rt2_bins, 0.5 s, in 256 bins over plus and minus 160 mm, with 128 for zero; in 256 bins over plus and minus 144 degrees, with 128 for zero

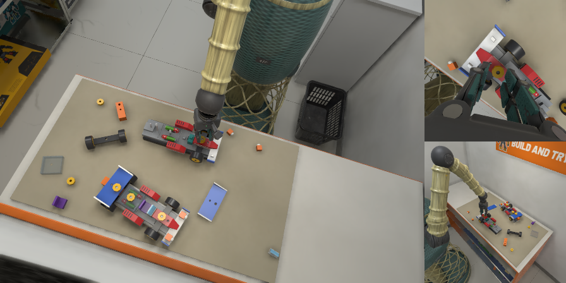R 560 -142 128, 0 1 -100, 44 -90 0, 33. Base. Camera 1020 -96 1083, -42 -1 -91, -26 96 11

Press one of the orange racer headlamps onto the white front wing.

0 97 159 136 128 128 140 132 128 128 128
